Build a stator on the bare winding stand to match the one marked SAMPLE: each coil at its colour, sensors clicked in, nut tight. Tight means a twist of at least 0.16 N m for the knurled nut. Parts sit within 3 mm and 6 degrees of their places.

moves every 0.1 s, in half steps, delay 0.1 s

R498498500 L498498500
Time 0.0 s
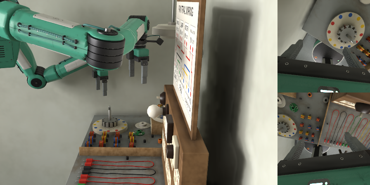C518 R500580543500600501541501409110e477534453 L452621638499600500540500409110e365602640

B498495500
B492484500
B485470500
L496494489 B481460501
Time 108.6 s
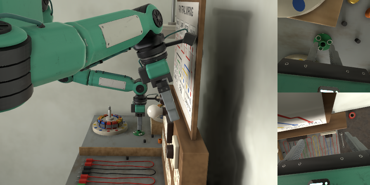C518 R522566419535594500498501400110e452521340 L504657597498600500500500400030e413583600

hold
hold
hold
hold
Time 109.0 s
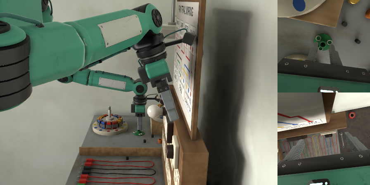C518 R521566419535594500498501400110e452521340 L504657597499600500500500400030e413583600

L499498502
hold
L497498501
hold
hold
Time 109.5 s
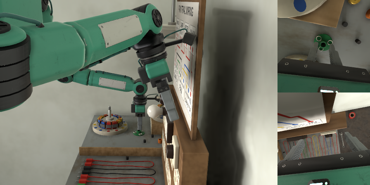C518 R521566419535594500498501400110e452521340 L504657597499600500500500400030e413583600

L496500500
L494504500
L494506500499500497500
L494510500
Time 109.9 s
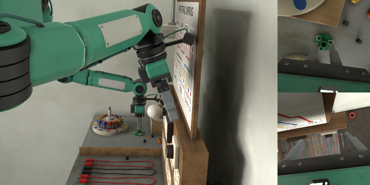C518 R521566419535594500498501400110e452521340 L504658597499600499500499400030e412583600

L496512500
L496514500
L498512499
L498510499
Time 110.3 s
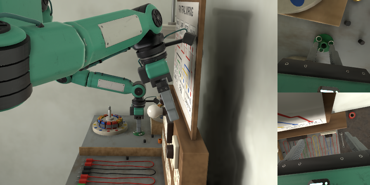C518 R521566419535594500498501400110e452521340 L503661598500600499500499400030e411583599

hold
L497502501500500500480
hold
hold
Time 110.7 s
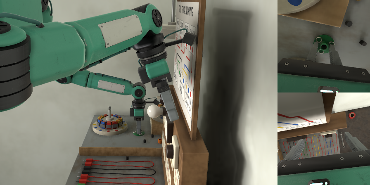C518 R521566419535594500498501400110e452521340 L503662598499600499500499400030e412584598

hold
hold
hold
hold
hold
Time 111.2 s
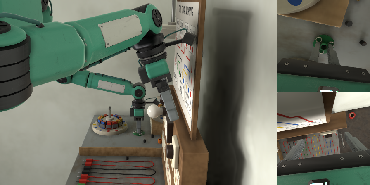C518 R521566419535594500498501400110e452521340 L503662598499600499500499400022e412584598

L498496499
L498488499
L496476500
L485456505
L467436513500496500500
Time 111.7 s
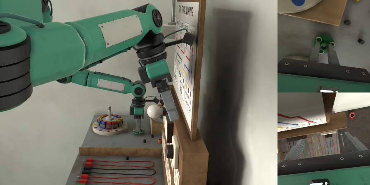C518 R521566419535594500498501400110e452521340 L503659598500600499500499400022e411583599

L441414524500492500500e440480539
L419398533499490502500e420470546
L401398541499488502500
L391410544499486502500
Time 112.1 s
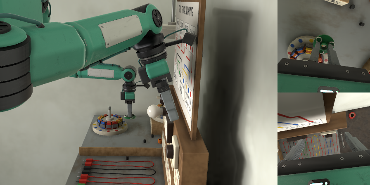C518 R521566419535594500498501400110e452521340 L489639604500600500507500400022e397578608

L399438540499486502500
L411468536499488502500
L436496527500490500500
L460512515500494500500
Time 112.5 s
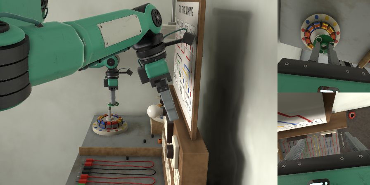C518 R521566419535594500498501400110e452521341 L468628613500600499517499401022e376569615

L480510507
hold
hold
hold
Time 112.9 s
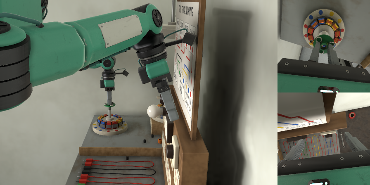C518 R521566419535594500498501400110e452521341 L464630615500600499518499402022e371568615

hold
hold
L499498497
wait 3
L496500499
L494504498502498501500
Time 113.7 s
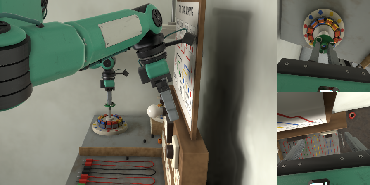C518 R521566419535594500498501400110e452521341 L464630614500600499518499402022e371568615

L496508499
L498508499
L498508499
L498510499
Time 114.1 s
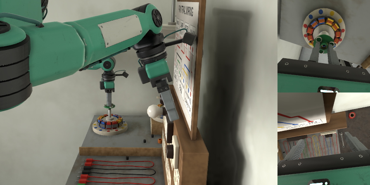C518 R521566419535594500498501400110e452521341 L464632614499600500519500402022e371568614

L498510499
L498508499
L498508499
L498510499
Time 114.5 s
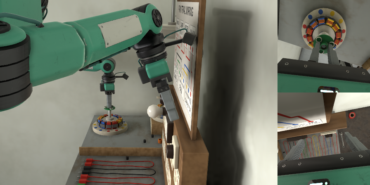C518 R521566419535594500498501400110e452521341 L464635614499600500519500402022e371569613

L498510499
L498508499
L496506499
L496504499
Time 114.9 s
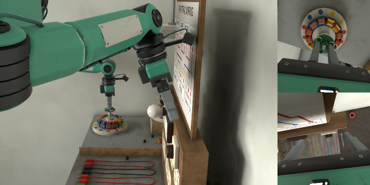C518 R521566419535594500498501400110e452521341 L464637614499600500519500402022e372570613

hold
hold
L498512499
L498526499
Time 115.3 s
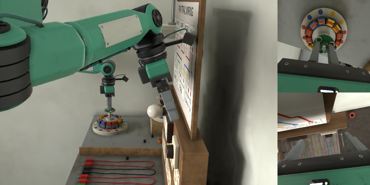C518 R521566419535594500498501400110e452521341 L464638614499600500519500402022e371570613

L498536499
L498540499
L498528499
L498510499500500500510
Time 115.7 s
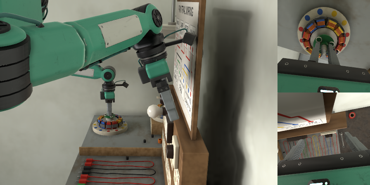C518 R521566419535594500498501400110e452521341 L464646614499600500519500402022e373572611

L498500499500500500509
hold
L498498499
L498496499
L498486499
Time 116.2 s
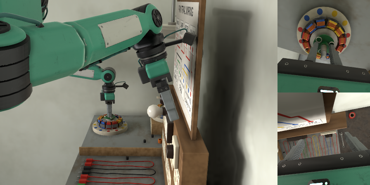C518 R521566419535594500498501400110e452521341 L464647614499600500519500402031e373573610

L498470499500500500489
L498448499
L501432496
L515436484500502500500
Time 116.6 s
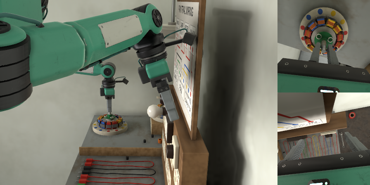C518 R521566419535594500498501400110e452521341 L464639614499600500519500402020e372571612

L530452467500504500500e531508503
L558472445498508499500e559524493
L575496428500510500500
L585518419500510500500
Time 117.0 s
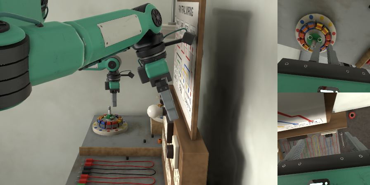C518 R521566419535594500498501400110e452521341 L474630605499600500515500401020e378572613

L588540416500510500500
L591566415500510500500
L588582416501510498500
L582586420499510497500
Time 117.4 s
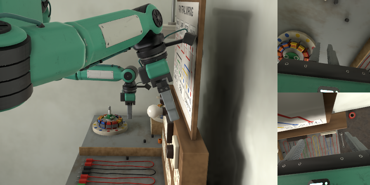C518 R521566419535594500498501400110e453521341 L494641587498600500507500400020e399581604

L572578431499510497500
L549554450501508498500
L529532468
L511516487
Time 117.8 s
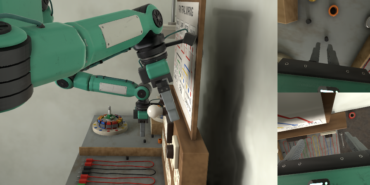C518 R522566418535594500498501400110e452521341 L508656573498600501500501400020e416587591

hold
hold
hold
hold
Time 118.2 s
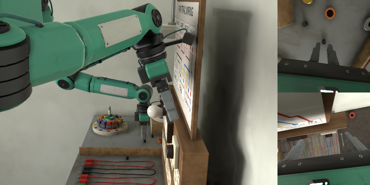C518 R521566419535594500498501400110e452521340 L509657572499600500500500400020e418588589

hold
hold
L497498501
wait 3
L499506502498502499500
L499512502
L498516499
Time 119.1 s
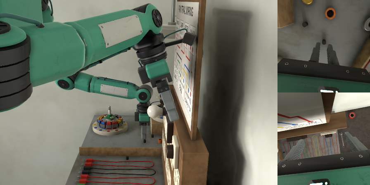C518 R521566419535594500498501400110e452521340 L509658572499600500500500400020e418588589

L498516499
L498514499
L500510500
L500506500
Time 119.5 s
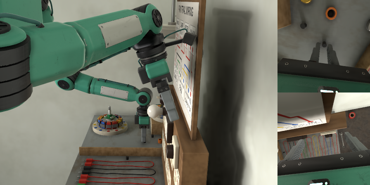C518 R521566419535594500498501400110e452521340 L509662572499600500499500400020e418588588

L497502501500500500480
hold
hold
hold
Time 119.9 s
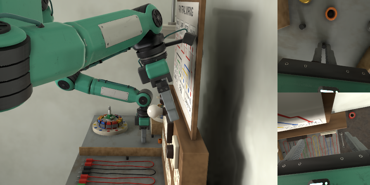C518 R521566419535594500498501400110e452521340 L509663572499600499499499400011e418589588

hold
L492490503
L482476512
L462456526
L439438541
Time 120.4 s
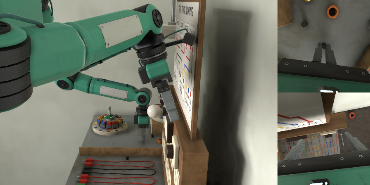C518 R522566419535594500498501400110e452521340 L508660574499600500499500400011e416588589

L419416559
L405402568
L399404572e405450573
L400414575e407444563
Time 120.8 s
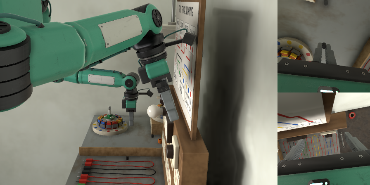C518 R521566419535594500498501400110e452521340 L491643586500600500500500400011e399581604

L403434574
L405456575
L414478574
L428494569
